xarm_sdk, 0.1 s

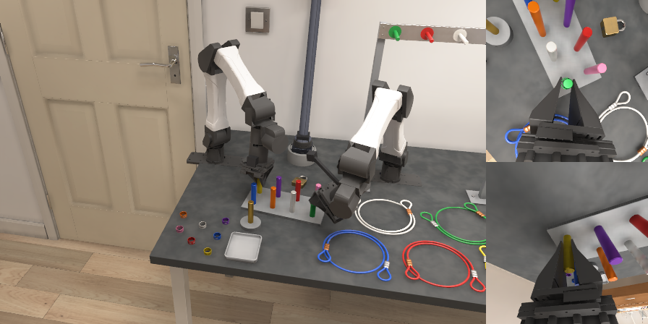R 236 -109 42, 17 -4 -98, 27 96 0, 16. L 332 59 72, -37 -40 -84, -73 68 0, 19. Camera 1351 49 797, -84 -16 -52, -19 98 0
right.set_servo_cartesian([235.6, -109.0, 42.2, 179.7, 10.1, 164.2])
right.set_gripper_position(178)
left.set_servo_cartesian([332.4, 58.6, 71.8, -179.9, -32.9, -132.9])
left.set_gripper_position(217)

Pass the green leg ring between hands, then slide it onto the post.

right.set_gripper_position(63)
left.set_servo_cartesian([332.3, 58.8, 52.5, -180.0, -32.9, -132.8])
left.set_gripper_position(170)
